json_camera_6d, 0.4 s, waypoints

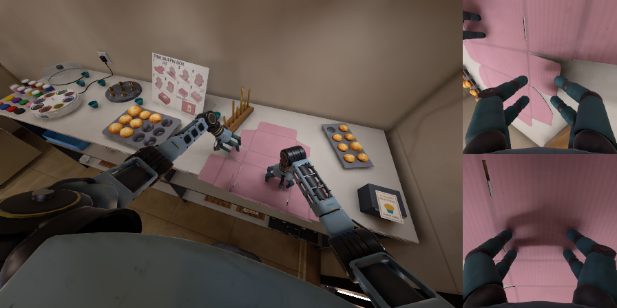R 223 123 739, 2 52 85, -95 -27 18, 82, tips 19 -49 131, 19 49 131, -19 47 131, -19 -47 132. L 15 -37 805, 54 50 68, -80 5 60, 39, tips 18 29 132, 19 -26 131, -19 -25 131, -19 26 131. Base. Head 18 55. Camera 692, 0 -57 -82
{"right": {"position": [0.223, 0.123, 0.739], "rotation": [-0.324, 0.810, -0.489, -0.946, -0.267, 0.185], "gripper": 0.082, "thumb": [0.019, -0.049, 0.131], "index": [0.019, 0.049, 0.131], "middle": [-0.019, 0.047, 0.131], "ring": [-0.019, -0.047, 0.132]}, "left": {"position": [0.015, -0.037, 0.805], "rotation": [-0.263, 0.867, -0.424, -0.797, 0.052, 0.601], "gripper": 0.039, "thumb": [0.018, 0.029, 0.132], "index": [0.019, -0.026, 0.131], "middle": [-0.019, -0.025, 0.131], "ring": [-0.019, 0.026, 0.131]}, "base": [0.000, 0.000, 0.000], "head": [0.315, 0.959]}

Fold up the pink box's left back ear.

{"right": {"position": [0.223, 0.126, 0.742], "rotation": [-0.325, 0.813, -0.484, -0.946, -0.266, 0.187], "gripper": 0.079, "thumb": [0.019, -0.048, 0.131], "index": [0.019, 0.048, 0.131], "middle": [-0.019, 0.047, 0.131], "ring": [-0.019, -0.047, 0.131]}, "left": {"position": [0.051, -0.051, 0.760], "rotation": [-0.260, 0.867, -0.426, -0.794, 0.060, 0.606], "gripper": 0.032, "thumb": [0.018, 0.022, 0.131], "index": [0.019, -0.026, 0.131], "middle": [-0.019, -0.025, 0.131], "ring": [-0.019, 0.025, 0.131]}, "base": [0.000, 0.000, 0.000], "head": [0.315, 0.959]}
